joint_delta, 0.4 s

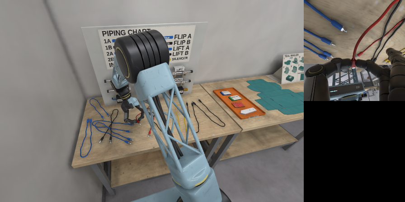R joints -22 34 -8 100 -6 72 96, 604 107 87, -38 -28 -88, 24 -95 20, 7, tips 0 -18 157, 30 94 177, 0 12 160, -30 102 173. Torso joints 469. Base. Head -16 40. Camera 22 180 750, 74 -21 -64, -28 -96 0

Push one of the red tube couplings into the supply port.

R446465532565286373298493t500518490i500500500m500473481r500497502 B500500500
